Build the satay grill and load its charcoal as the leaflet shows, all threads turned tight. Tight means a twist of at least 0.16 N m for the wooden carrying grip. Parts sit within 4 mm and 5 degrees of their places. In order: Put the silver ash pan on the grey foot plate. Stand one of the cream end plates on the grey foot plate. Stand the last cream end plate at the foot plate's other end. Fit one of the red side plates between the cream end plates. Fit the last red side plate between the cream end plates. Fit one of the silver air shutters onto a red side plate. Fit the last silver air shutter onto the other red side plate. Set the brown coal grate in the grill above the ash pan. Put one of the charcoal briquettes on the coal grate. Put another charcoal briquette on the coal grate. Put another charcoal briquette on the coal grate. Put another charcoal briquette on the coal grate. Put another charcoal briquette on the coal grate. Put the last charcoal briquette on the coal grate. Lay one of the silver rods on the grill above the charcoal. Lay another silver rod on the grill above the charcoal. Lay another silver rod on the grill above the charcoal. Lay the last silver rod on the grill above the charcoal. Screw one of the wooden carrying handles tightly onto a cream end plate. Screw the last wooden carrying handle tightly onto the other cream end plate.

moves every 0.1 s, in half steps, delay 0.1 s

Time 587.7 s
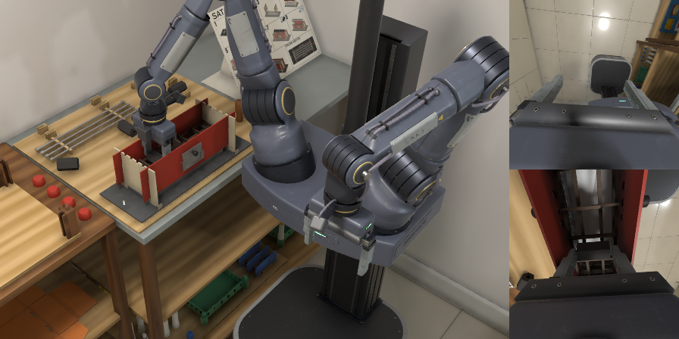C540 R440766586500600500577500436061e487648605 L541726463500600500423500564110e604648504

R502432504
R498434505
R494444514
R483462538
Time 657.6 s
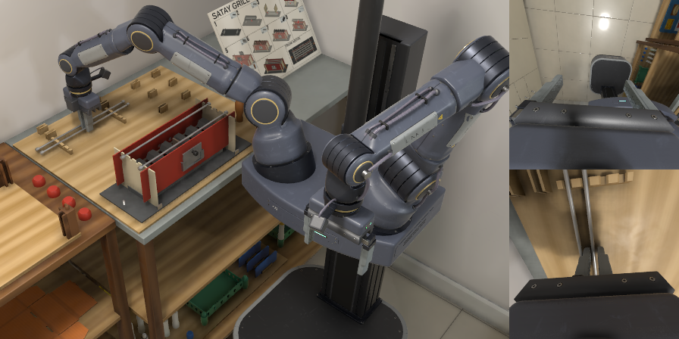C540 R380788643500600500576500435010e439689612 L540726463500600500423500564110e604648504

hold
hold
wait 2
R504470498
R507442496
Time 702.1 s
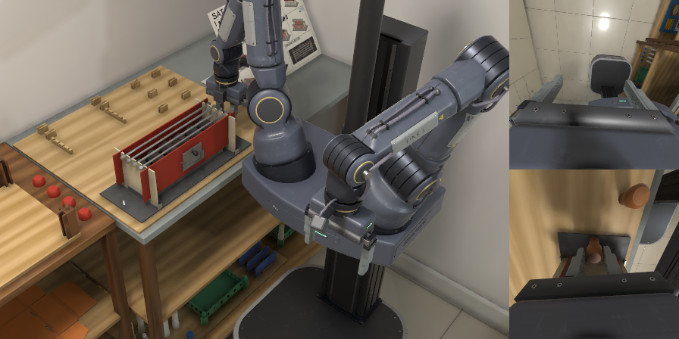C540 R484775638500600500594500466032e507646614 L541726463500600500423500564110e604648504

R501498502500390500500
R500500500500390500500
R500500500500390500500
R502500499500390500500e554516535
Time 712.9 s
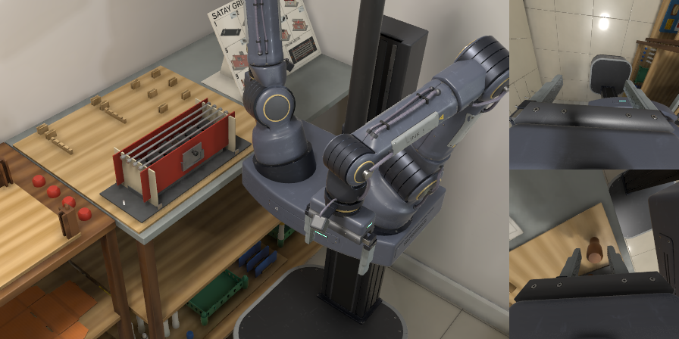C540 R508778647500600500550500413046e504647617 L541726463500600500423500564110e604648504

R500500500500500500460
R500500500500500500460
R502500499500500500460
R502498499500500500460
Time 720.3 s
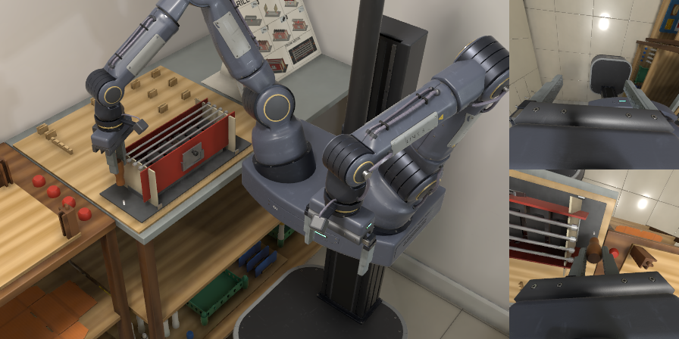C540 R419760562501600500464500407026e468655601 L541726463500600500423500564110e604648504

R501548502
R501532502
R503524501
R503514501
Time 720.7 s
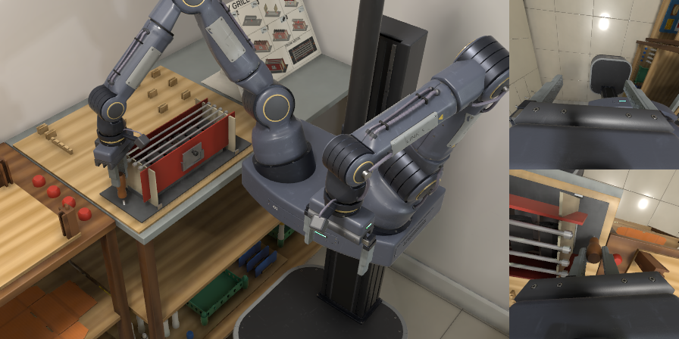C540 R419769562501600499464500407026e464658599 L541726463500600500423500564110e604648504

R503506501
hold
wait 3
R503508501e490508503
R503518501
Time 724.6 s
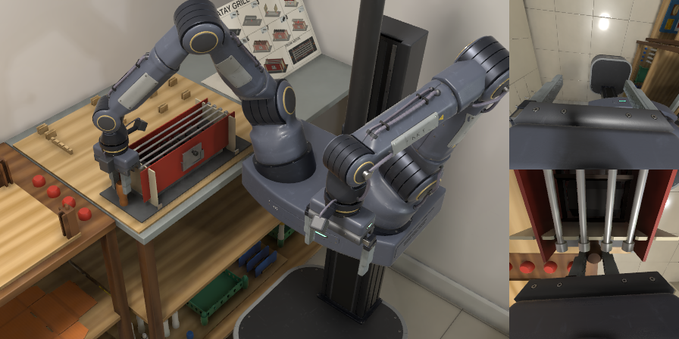C540 R419775562501600500569499428026e474661558 L541726463500600500423500564110e604648504

R499502503502618499500e517532433
R499502503502616499500e522554408
R498502501503610501500e528576387
R498502501501570502500e519562418
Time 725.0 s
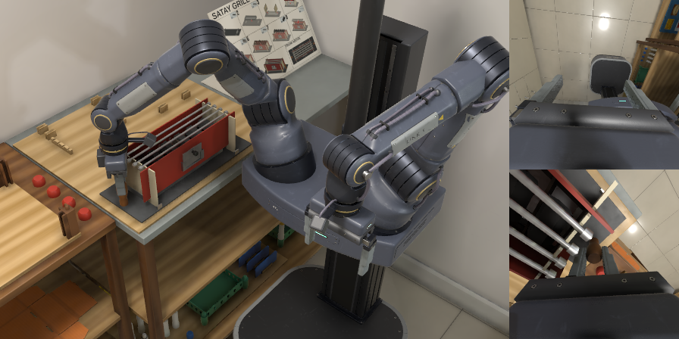C540 R419775562501600499493499400026e478670540 L541726463500600500423500564110e604648504

R498500501501526502500
hold
hold
R498500501501500502510
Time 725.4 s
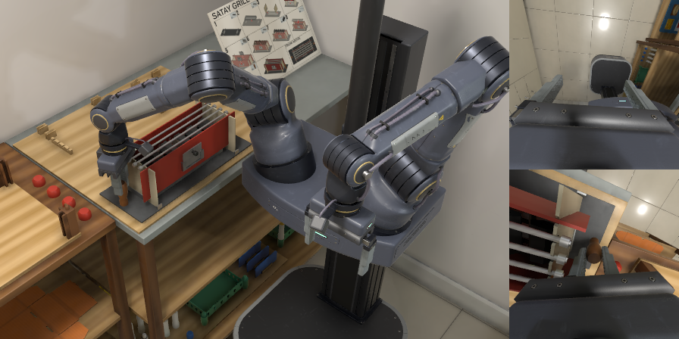C540 R419775562501600500473500404026e479674536 L541726463500600500423500564110e604648505

R498500501501500502507
hold
hold
hold
hold
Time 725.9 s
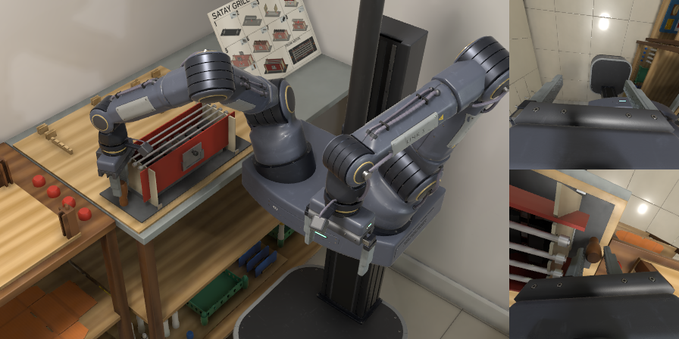C540 R419775562500600500473500404033e480674536 L541726463500600500423500564110e604648504

R503500501500494500500
R503500501500454500500
R501500502500412500500
R501498502498392501500
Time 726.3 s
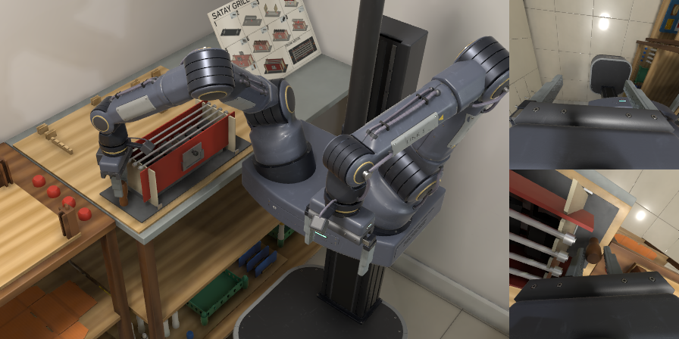C540 R419775562500600500505500400033e479671540 L541726463500600500423500564110e604648505

R501498502498388501500
R501498502500384500500
R501498502500386500500
R501498502500386500500
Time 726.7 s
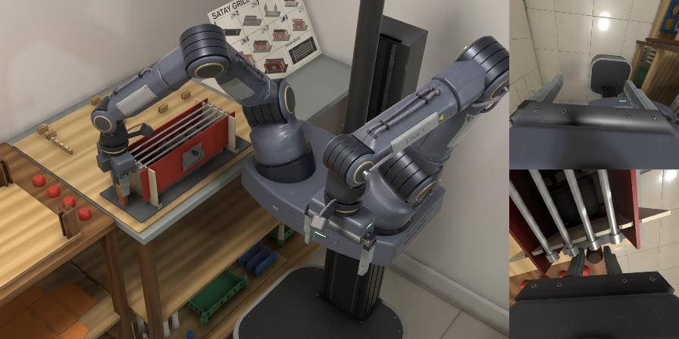C540 R419775562500600500576500435033e476664550 L541726463500600500423500564110e604648505

R501498502498384501500
R501500502500384500500
R503500501500384500500
R503498501500384500500
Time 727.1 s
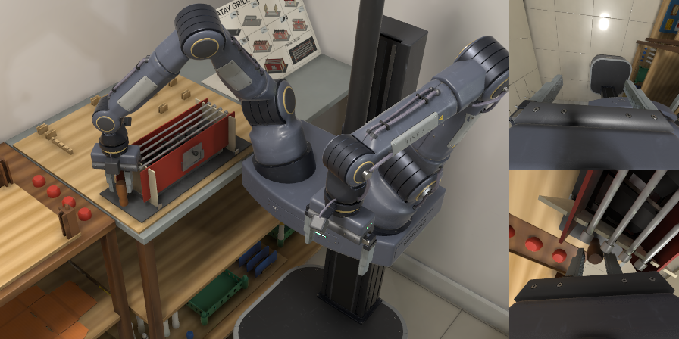C540 R419775562500600500599500512033e473660561 L541726463500600500423500564110e604648504

R501498502497384499500
R501498502499386498500
R501498502500388500500
R502498499498386501500
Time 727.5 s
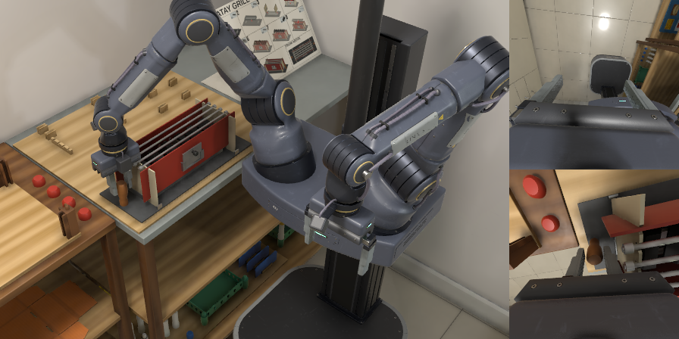C540 R419775562501600500558499582033e470658571 L541726463500600500423500564110e604648505

R503498501498386501500
R501500502500386500500
R503500501500384500500
R503498501500388500500
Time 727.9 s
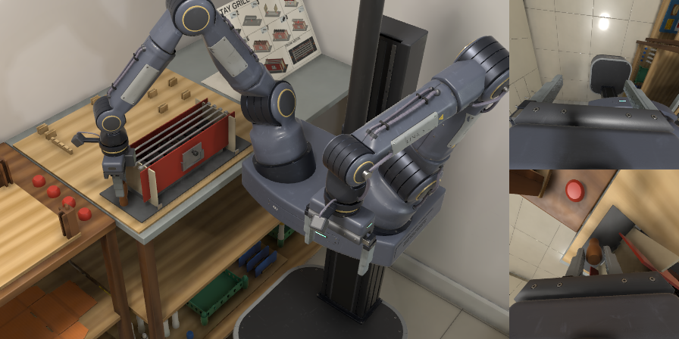C540 R419775562500600500478500598033e467657579 L541726463500600500423500564110e604648504

R503498501500386500500
R501498502500386500500e489502523
R501498502498386501500
R501498502498386501500
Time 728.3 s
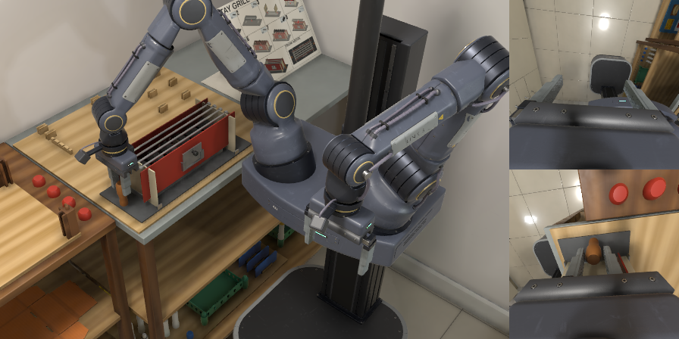C540 R419775562500600500413500550033e465657585 L541726463500600500423500564110e604648504

R503500501500386500500
R503498501500384500500
R501498502500386500500
R501498502500384500500
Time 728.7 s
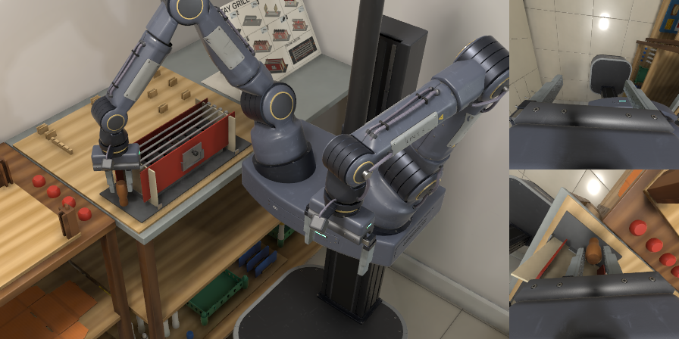C540 R419775562500600500404500471033e463658591 L541726463500600500423500564110e604648504

R502500499500384500500
R503500501498386501500
R501498502497384499500
R501498502500384500500
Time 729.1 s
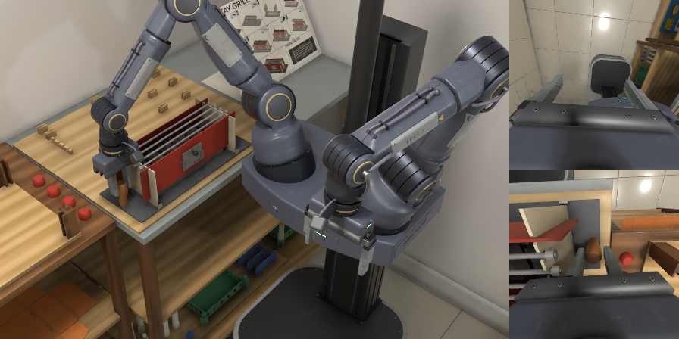C540 R419775562501600500458500409033e461660595 L541726463500600500423500564110e604648504

R502498499500386500500
R503500501498384501500
R501498502498392501500
R501498502500432500500
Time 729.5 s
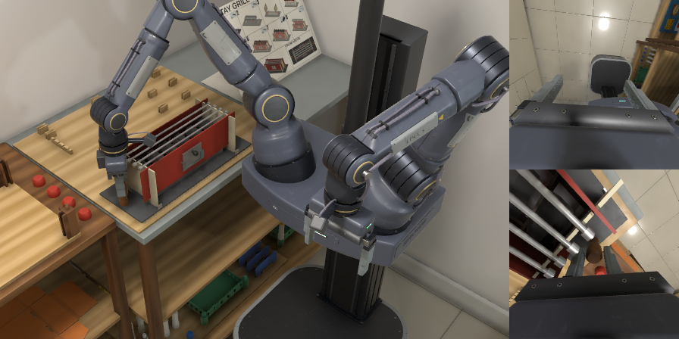C540 R419775562500600500536500407033e460661600 L541726463500600500423500564110e604648504

hold
R502500499500496500500
R503498501500500500467
R503498501
hold
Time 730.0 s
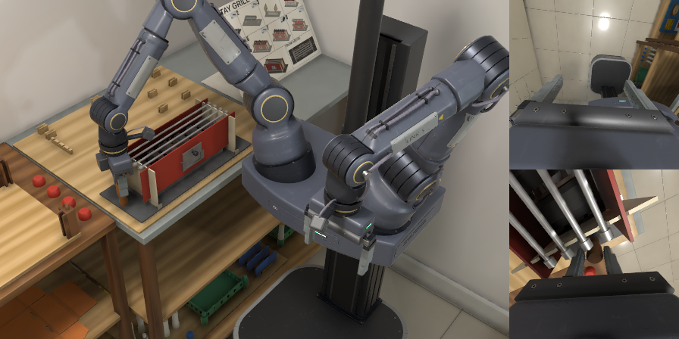C540 R419775562501600500547500412033e459661600 L541726463500600500423500564110e604648504

hold
hold
hold
R501498502498508501500
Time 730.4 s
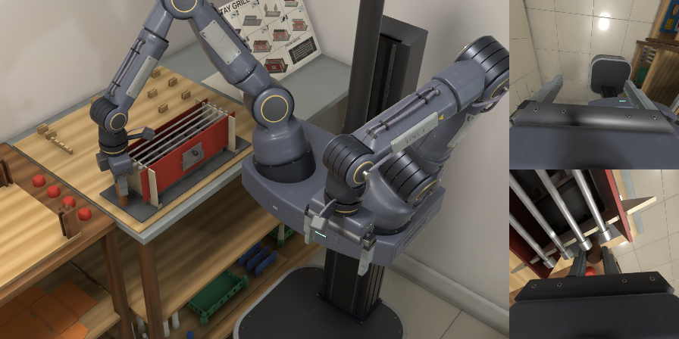C540 R419775562501600500547500412026e459661600 L541726463500600500423500564110e604648504

R501498502500546500500
R501498502500590500500
R501500502500614500500e511492474
R501500502500616500500
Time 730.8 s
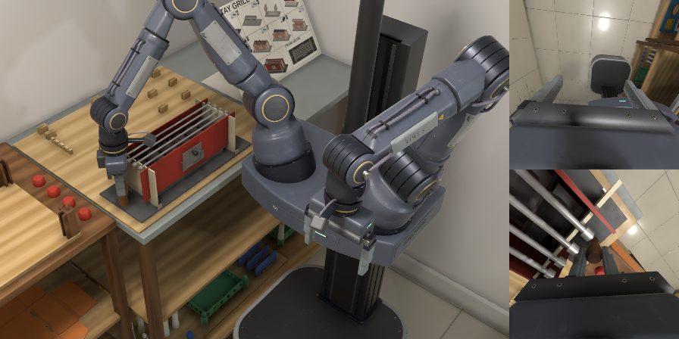C540 R419775562501600500496500400026e461660597 L541726463500600500423500564110e604648504

R501500502502614499500
R501500502502616499500
R501500502502616499500
R500500500502614499500
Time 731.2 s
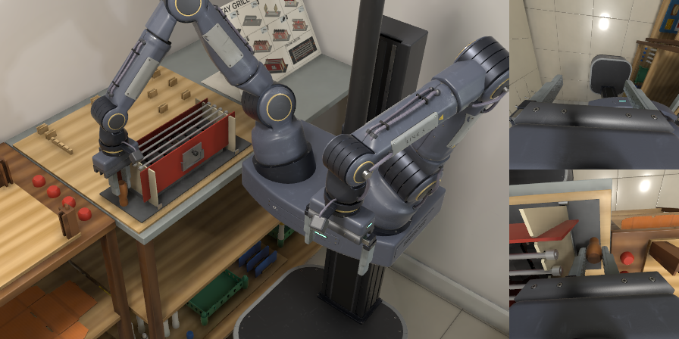C540 R419775562500600499424500435026e463659593 L541726463500600500423500564110e604648504

R500500500502618499500
R500500500502618499500
R500500500502616499500
R500500500502614499500
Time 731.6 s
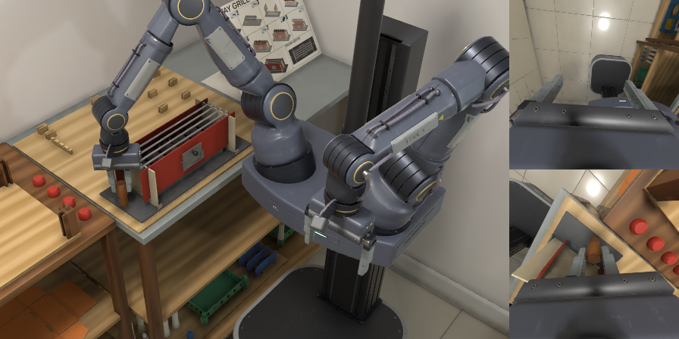C540 R419775562500600499401500514026e464658588 L541726463500600500423500564110e604648504

R500500500502616499500
R497500499502618499500
R497500499502616499500
R497500499500616500500e509498461
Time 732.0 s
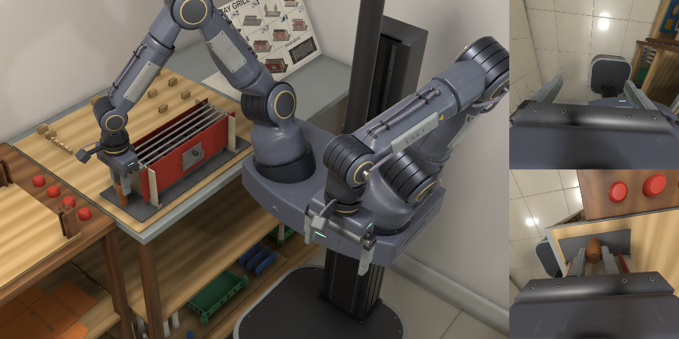C540 R420775562500600500443500582026e466657582 L541726463500600500423500564110e604648504

R497500499500616500500
R498500501500616500500
R498500501500614500500
R496500502500614500500
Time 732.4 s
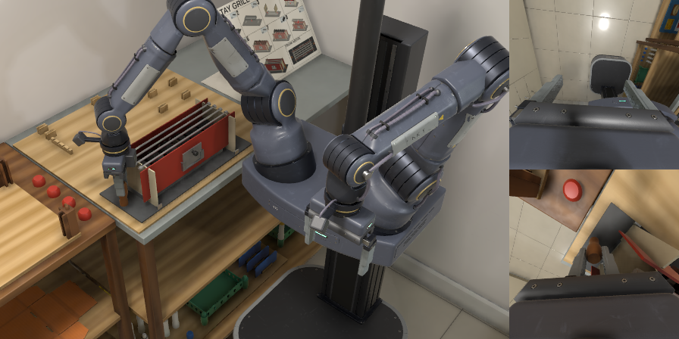C540 R420775562501600500532500595026e469657575 L541726463500600500423500564110e604648504

R496500502500616500500
R496500502502618499500
R496500502502614499500
R497500504502616499500
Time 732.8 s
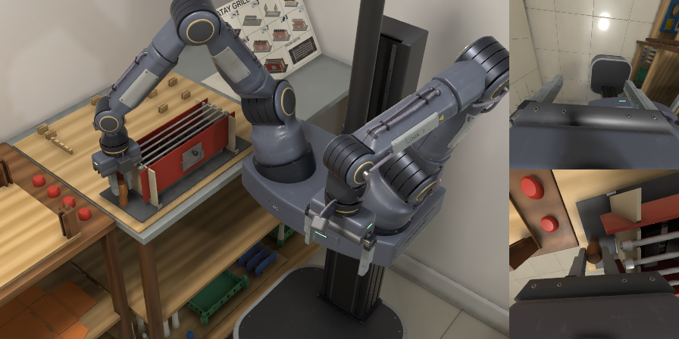C540 R420775561501600499588500548026e471658566 L541726463500600500423500564110e604648504

R499500503503616501500e517518442
R499500503502616499500
R499500503502616499500
R499500503502614499500
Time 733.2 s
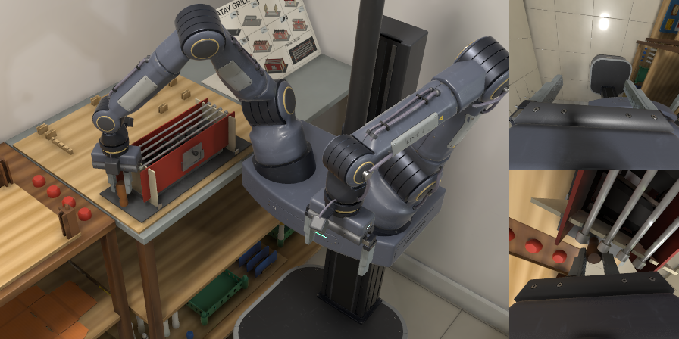C540 R419775561500600499594500467026e475662556 L541726463500600500423500564110e604648504

R499500503502614499500
R499500503502616499500
R499500503501616497500
R501500502501616497500
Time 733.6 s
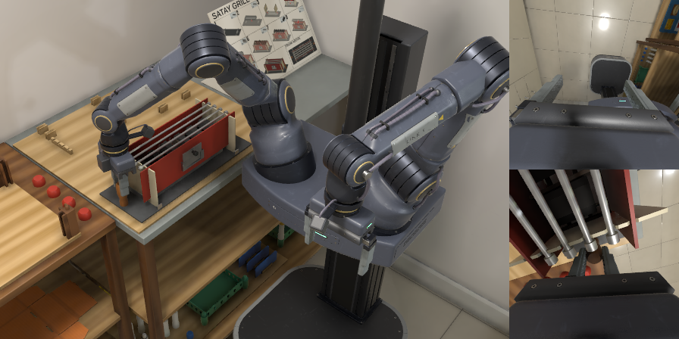C540 R419775562500600499529499404026e477667545 L541726463500600500423500564110e604648505

R501500502501614497500
R501500502501606497500e514562430
R501500502502568499500
R500500500502526499500e505530470
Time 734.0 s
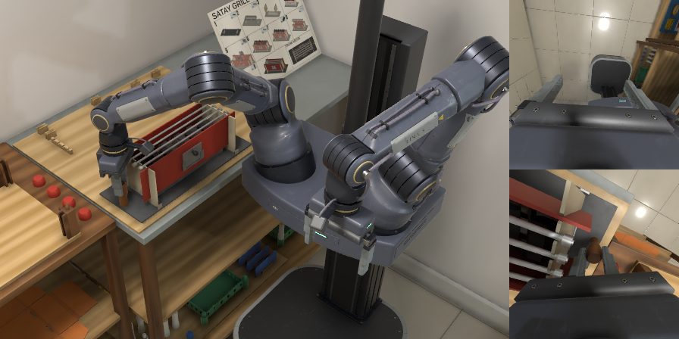C540 R419775562500600500469500405026e480677533 L541726463500600500423500564110e604648505

hold
R500500500500500500500
hold
R500500500500500500510
R500500500500498500507
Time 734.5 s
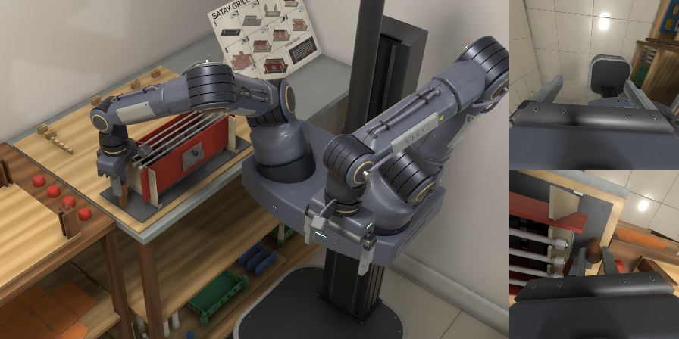C540 R419775562500600500468500405026e480678532 L541726463500600500423500564110e604648505

hold
hold
R504500503500492500500
R504500503500454500500
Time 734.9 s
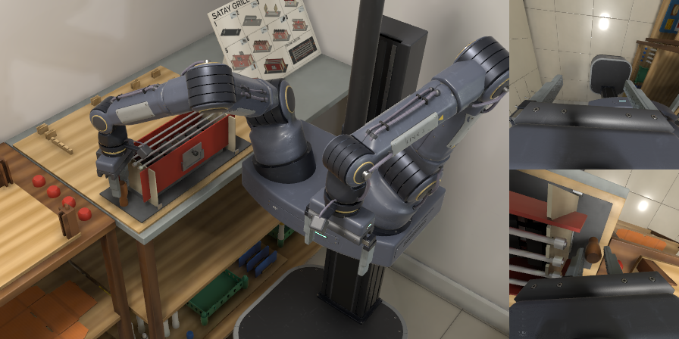C540 R419776562500600500470500405033e480678533 L541726463500600500423500564110e604648505

R503498501500414500500
R501498502500392500500
R501498502500386500500
R501498502500388500500e489468539
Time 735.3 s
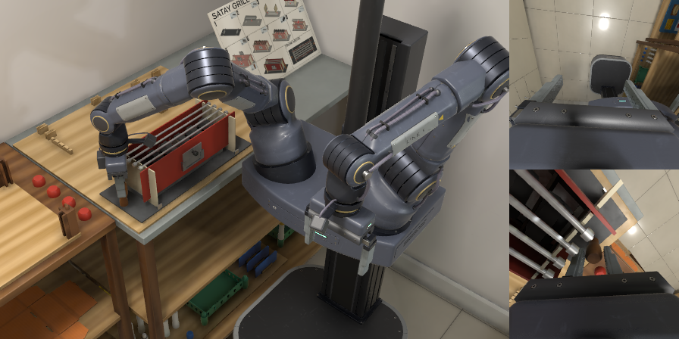C540 R419776562501600500538500408033e478671540 L541726463500600500423500564110e604648505

R501498502498388501500
R501498502498386501500
R501498502500388500500
R501498502500390500500
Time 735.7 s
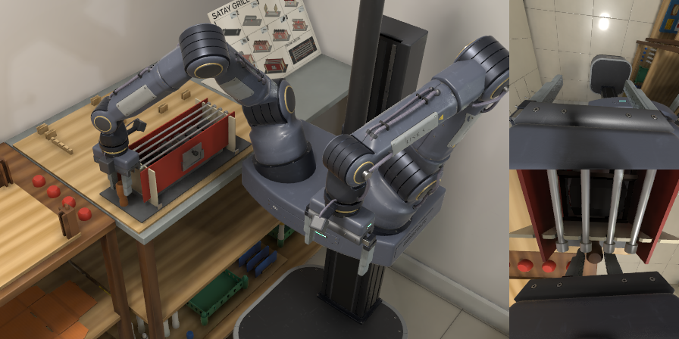C540 R419775562500600500593500464033e476664550 L541726463500600500423500564110e604648504

R501498502500388500500
R501500502500390500500
R503500501498388501500
R503498501497388499500
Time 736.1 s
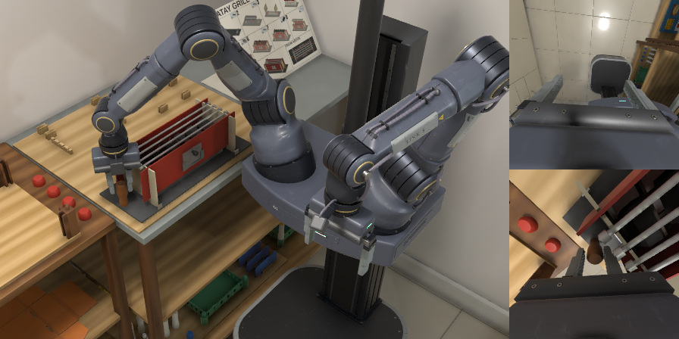C540 R419776562500600500591500542033e473660560 L541726463500600500423500564110e604648504

R501498502500386500500
R501498502500388500500e490494537
R503498501500388500500
R503498501500388500500
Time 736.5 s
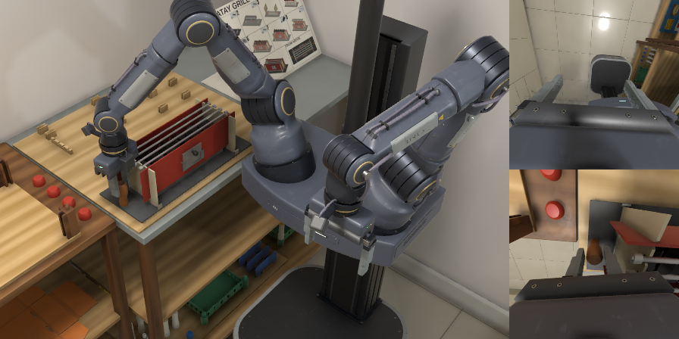C540 R419775562500600500531500595033e470658570 L541726463500600500423500564110e604648505

R501498502500388500500
R501498502500388500500
R501498502498388501500
R503498501497388499500
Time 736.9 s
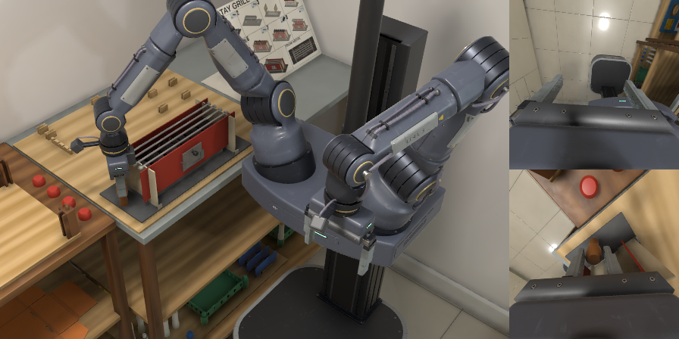C540 R419775562500600500452500588033e468657578 L541726463500600500423500564110e604648505

R503498501500390500500
R502498499500388500500
R502498499500386500500
R501498502500388500500
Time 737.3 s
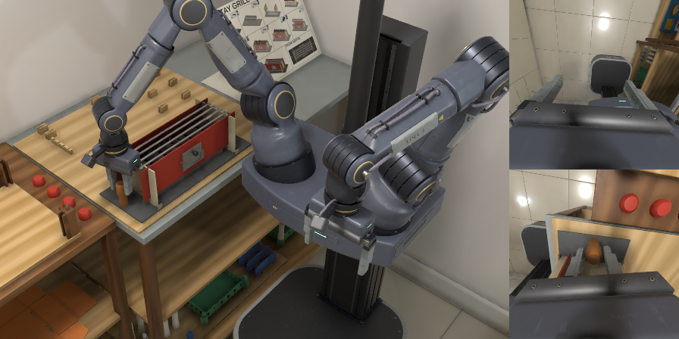C540 R419775562501600500404501526033e465658585 L541726463500600500423500564110e604648505

R501498502498388501500
R501498502498388501500
R501500502500388500500
R503500501500390500500e492504515
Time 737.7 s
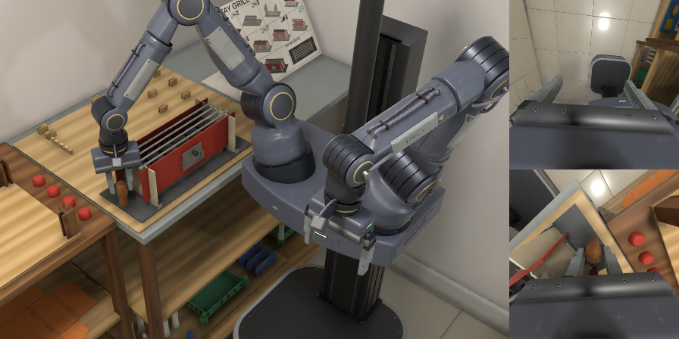C540 R419775562500600500414500449033e463658590 L541726463500600500423500564110e604648505

R503498501500386500500
R503498501498390501500
R503498501498388501500
R501498502500388500500
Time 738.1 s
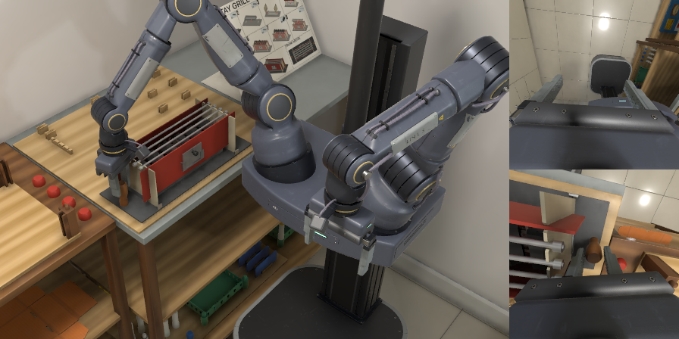C540 R419775562500600500478500403033e462659594 L541726463500600500423500564110e604648504

R501498502500394500500
R500498500500432500500
R503498501500474500500
hold
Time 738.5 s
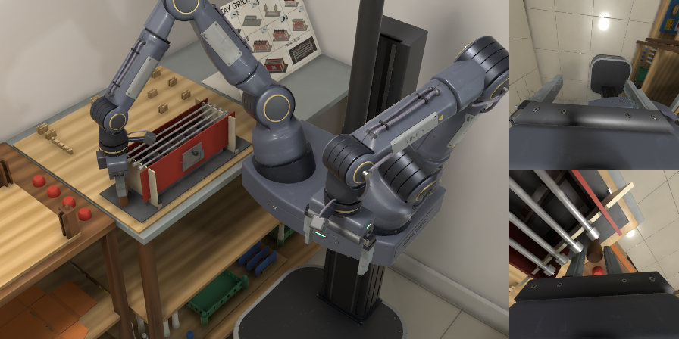C540 R419775562500600500528500404033e461660597 L541726463500600500423500564110e604648504

R503500501500500500467
hold
hold
hold
R501498502
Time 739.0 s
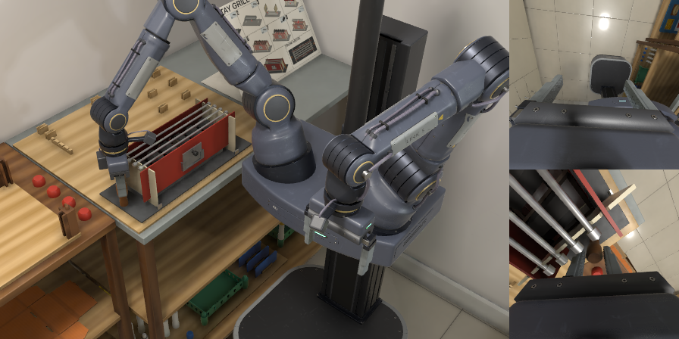C540 R419775562500600500528500404027e461660597 L541726463500600500423500564110e604648504

hold
R501498502500508500500
R501498502500546500500
R501498502500586500500
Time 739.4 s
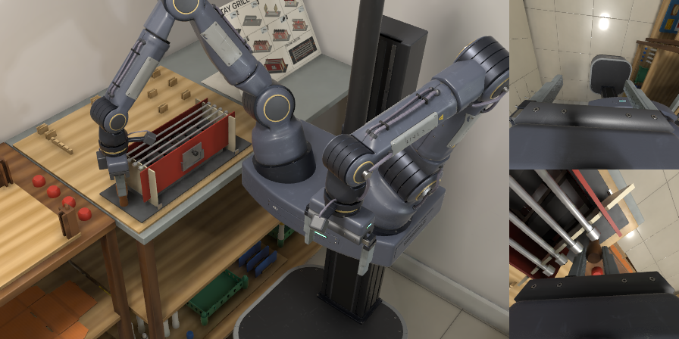C540 R419775562500600500523500403026e461660596 L541726463500600500423500564110e604648504

R501498502500610500500
R501498502500612500500
R501498502500612500500
R500498500500614500500e510494470
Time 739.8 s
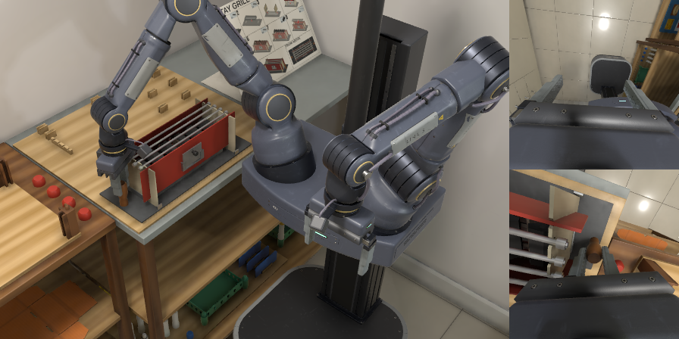C540 R419775562501600500441500420026e462659593 L541726463500600500423500564110e604648504

R500498500500614500500
R500498500500614500500
R500498500502612499500
R500498500502612499500
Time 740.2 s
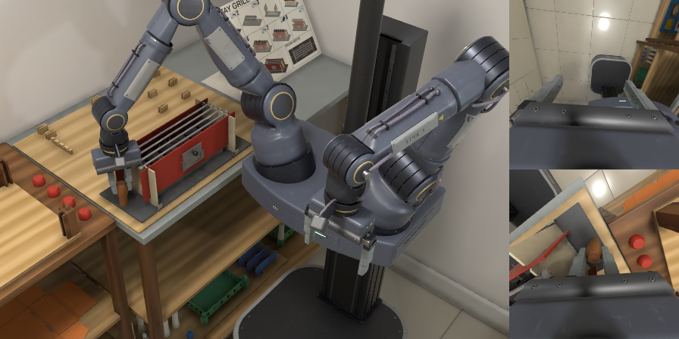C540 R419775562500600500402500479026e464658587 L541726463500600500423500564110e604648504

R500498500502612499500
R500498500502614499500
R500498500502612499500
R498498501500614500500
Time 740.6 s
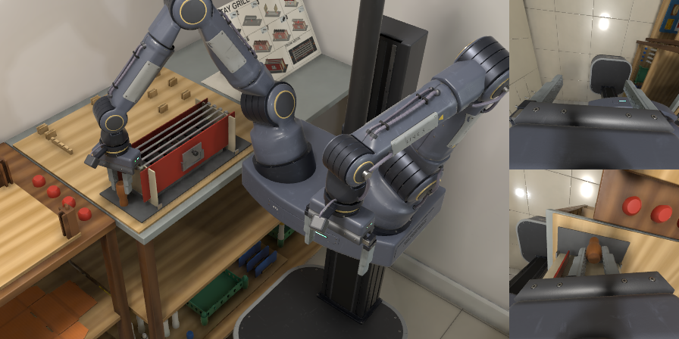C540 R420775562500600500417500556026e466657582 L541726463500600500423500564110e604648504

R498498501500614500500
R497498499502614499500e511502456
R498498501502612499500
R498498501500614500500
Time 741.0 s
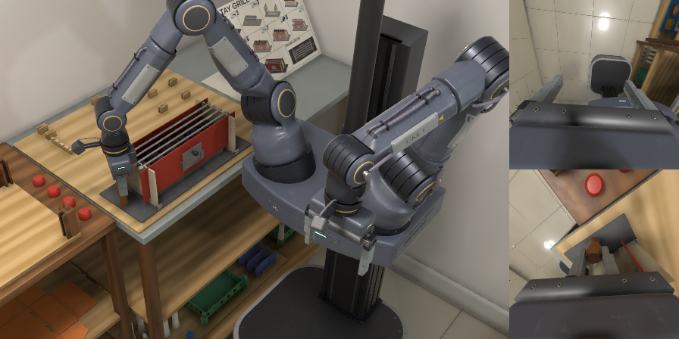C540 R420775562501600500484500599026e469657574 L541726463500600500423500564110e604648504

R498498501501614502500
R498498501502612499500
R496498502502612499500
R496498502503614501500
